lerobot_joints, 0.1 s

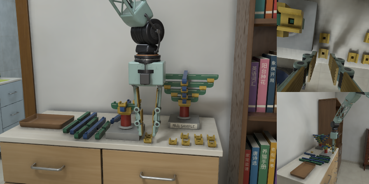R joints 38 46 93 0 41 -39, 695 -519 56, 0 0 -100, 1 -100 0, 35. Torso joints 221. Camera -260 -678 378, 96 19 -19, 20 -98 -1
{"j1.pos": 38.0, "j2.pos": 46.0, "j3.pos": 92.8, "j4.pos": 0.1, "j5.pos": 41.0, "j6.pos": -38.7, "grip.pos": 20, "t1.pos": 221.3}

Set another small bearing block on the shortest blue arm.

{"j1.pos": 37.9, "j2.pos": 47.2, "j3.pos": 93.4, "j4.pos": -0.3, "j5.pos": 38.9, "j6.pos": -38.3, "grip.pos": 20, "t1.pos": 221.2}
